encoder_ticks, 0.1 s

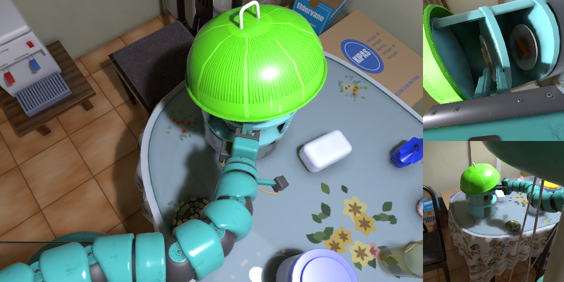R joints 52 2 -29 16 19 -23 -2, 756 -62 250, 72 64 -26, -20 -17 -97, 13. Torso joints 833. Camera 503 -250 833, 25 31 -92, 80 -60 1
2640,2074,1718,2230,2259,1781,2020,13,833

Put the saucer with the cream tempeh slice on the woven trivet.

2638,2074,1718,2229,2258,1783,2021,14,833
